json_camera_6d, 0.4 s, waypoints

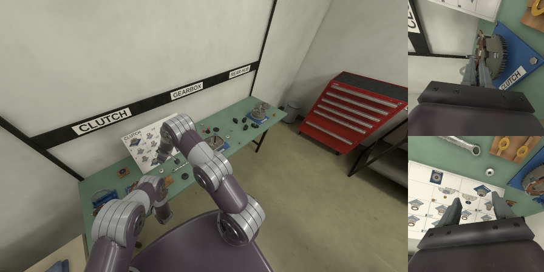R -256 136 873, -31 37 87, -41 78 -48, 69. L -371 336 811, -77 -29 56, 16 78 61, 10. Base. Camera 893, 0 -69 -72
{"right": {"position": [-0.256, 0.136, 0.873], "rotation": [0.860, 0.503, 0.088, -0.407, 0.779, -0.476], "gripper": 0.069}, "left": {"position": [-0.371, 0.336, 0.811], "rotation": [0.614, -0.561, 0.556, 0.157, 0.777, 0.610], "gripper": 0.010}, "base": [0.000, 0.000, 0.000]}

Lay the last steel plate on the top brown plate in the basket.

{"right": {"position": [-0.256, 0.136, 0.873], "rotation": [0.860, 0.503, 0.088, -0.407, 0.780, -0.476], "gripper": 0.069}, "left": {"position": [-0.356, 0.340, 0.798], "rotation": [0.614, -0.561, 0.556, 0.157, 0.777, 0.610], "gripper": 0.010}, "base": [0.000, 0.000, 0.000]}
